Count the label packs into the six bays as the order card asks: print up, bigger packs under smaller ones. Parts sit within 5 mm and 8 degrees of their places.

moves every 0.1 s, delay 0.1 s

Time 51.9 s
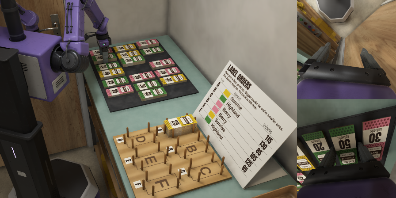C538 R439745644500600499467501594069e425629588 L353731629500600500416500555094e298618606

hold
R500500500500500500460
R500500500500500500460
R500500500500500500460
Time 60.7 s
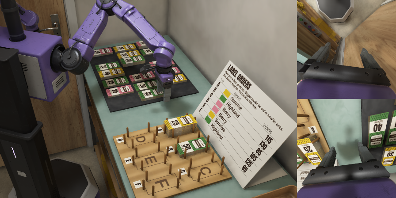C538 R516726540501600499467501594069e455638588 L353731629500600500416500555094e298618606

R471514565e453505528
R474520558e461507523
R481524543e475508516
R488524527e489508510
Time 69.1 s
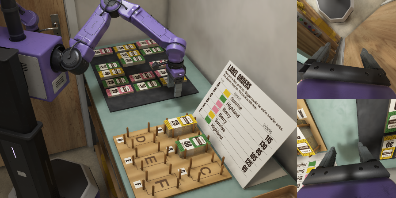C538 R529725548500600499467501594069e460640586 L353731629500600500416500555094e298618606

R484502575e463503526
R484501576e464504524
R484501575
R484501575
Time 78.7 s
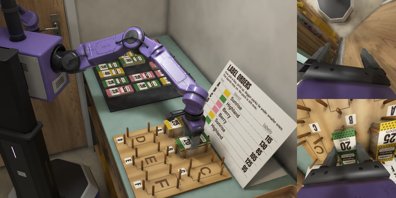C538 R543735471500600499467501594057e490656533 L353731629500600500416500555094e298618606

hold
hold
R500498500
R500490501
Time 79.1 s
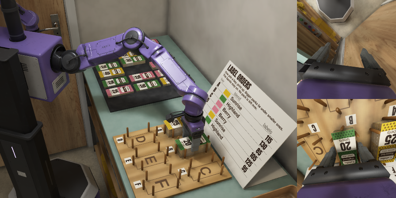C538 R543735471500600499467501594069e490657533 L353731629500600500416500555094e298618606

R498481505
R493473518
R486470534e488472535
R480475551e483468550
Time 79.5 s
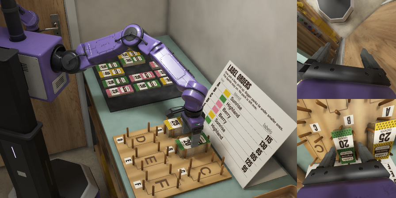C538 R542730474500600499467501594069e489654534 L353731628500600500416500555094e298618606

R475483563e479469558
R472492570e475473561
R471498572e471477560
R471501572e468481557
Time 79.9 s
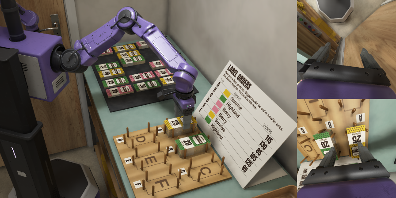C538 R533724496501600499467502594069e481642556 L353731629500600500416500555094e298618606

R471502572e465485554
R471502572e462488552
R471502572e459490549
R471503572e456493546
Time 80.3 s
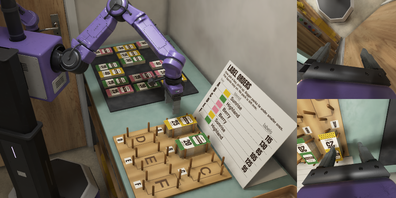C538 R526725516501600499467502594069e472638570 L353731629500600500416500555094e298618606

R471503572e453495542
R471503572e450497539
R471502571e448499535
R471502571e447500531
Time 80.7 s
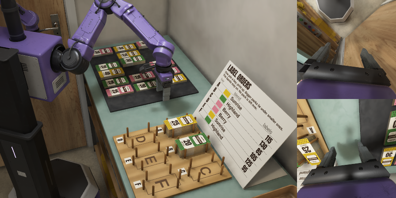C538 R516726541501600499467502594069e453636587 L353731629500600500416500555094e298618606

R471502571e447502527
R471505572e448504523
R472508571e450507520
R474514567e457509516
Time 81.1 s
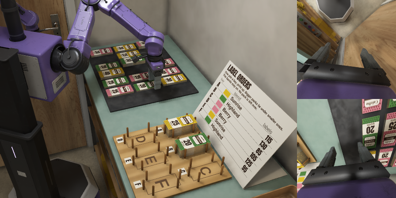C538 R507727564501600499467502594069e436638596 L353731629500600500416500555094e298618606

R477520559e468507510
R483524543e484501502
R489524527e497495496
R495518513e505492493
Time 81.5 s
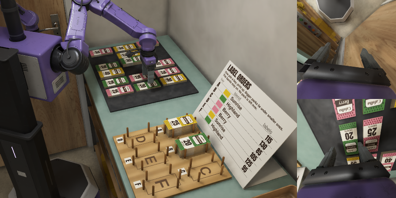C538 R500734580500600498467502594069e428639598 L353731629500600500416500555094e298618606

R498512506e507492493
hold
hold
hold
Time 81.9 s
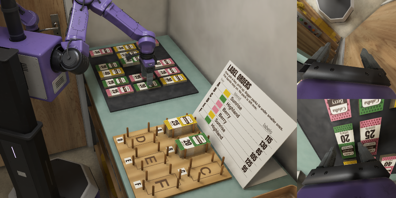C538 R500737581500600499467501594069e430637597 L353731629500600500416500555094e298618606

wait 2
R500505499
R500510499
R500515499
R500517500
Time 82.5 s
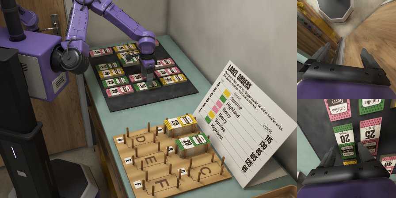C538 R500738581500600499467501594069e431638597 L353731629500600500416500555094e298618606

R500517500
R500516500
R500512499
R500508500
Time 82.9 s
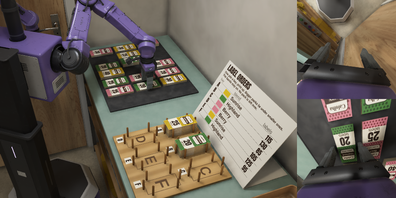C538 R500744581500600499467501594069e434640598 L353731629500600500416500555094e298618606

hold
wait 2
R499500500500500500460
R500500500500500500460
R500500500500500500460
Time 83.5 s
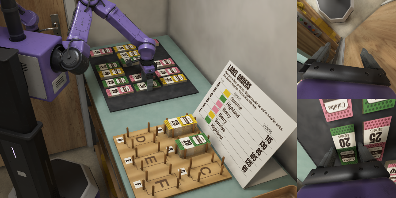C538 R500745581500600499467501594069e435640598 L353731629500600500416500555094e298618606

hold
hold
R500500500500500500460
R500498500500500500490
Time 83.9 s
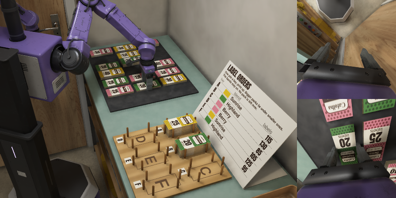C538 R500745581500600499467501594057e435640598 L353731629500600500416500555094e298618606

R500490500500500500490
R500479499500500500490e489493497
R502464493e485488492
R505453485e486485488
R512452470e497483484
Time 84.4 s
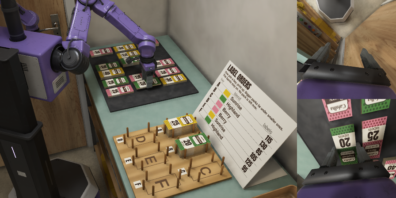C538 R500738580500600499467501594057e431637596 L353731629500600500416500555094e298618606

R518457456e510484482
R523470444e525486481
R526481438e535490480
R527491435e542493479
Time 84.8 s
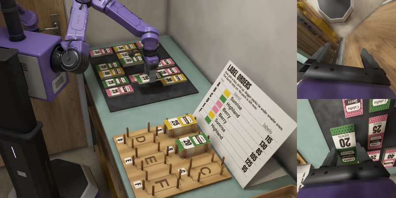C538 R506725567500600500467500594057e436632590 L353731629500600500416500555094e298618606

R528497434e546496477
R528499433e548499474
R528500432e548501471
R528501432e547503468
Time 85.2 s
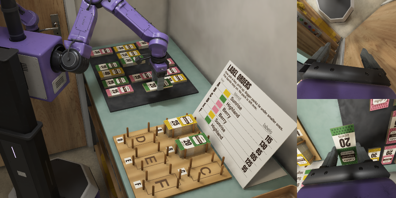C538 R514723546499600500467500594057e451630581 L353731629500600500416500555094e298618606

R528501432e545505465
R528501432e544507462
R528501433e541509460
R528501433e539512457
